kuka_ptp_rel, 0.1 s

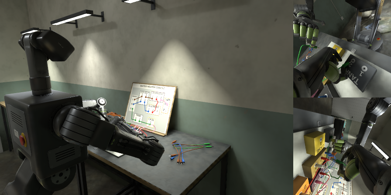R joints 55 10 -77 98 19 -33 -30, 485 197 140, 83 35 -43, -34 94 10, 3, tips 17 32 106, 19 54 108, 7 45 63, -10 43 56, -22 41 51. L joints 60 49 -59 67 105 -99 -101, 463 320 54, -2 1 -100, 45 89 -1, 12, tips 17 -28 107, 18 -66 108, 7 -44 75, -10 -40 66, -22 -39 59. Torso joints 407. Base. Camera -227 -735 564, 72 67 -21, 68 -74 -4

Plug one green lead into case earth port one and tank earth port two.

R: GRIP(0.0)
L: PTP_REL {A1 -0.33, A2 -0.23, A3 -0.04, A4 -0.47, A5 -0.23, A6 0.28, A7 -0.48}
